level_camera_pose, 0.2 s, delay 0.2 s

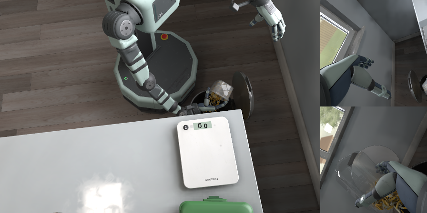R 179 1385 610, 53 -39 75, 85 22 -48, 81, tips 12 -13 102, 17 94 100, 3 89 106, -11 93 101. L 284 888 619, 0 100 0, -77 0 63, 81, tips 13 10 103, 18 -89 104, 3 -89 105, -11 -90 102. Camera 1893, -7 93 37, 100 8 0
R545846402553461575585522452081t500500500i500500500m500500500r500500500 L571722405500600500423500563081t500500500i500500500m500500500r500500500

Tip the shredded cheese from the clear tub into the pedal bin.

R544847399562447558578534448077t497522503i500489504m501483502r501492502
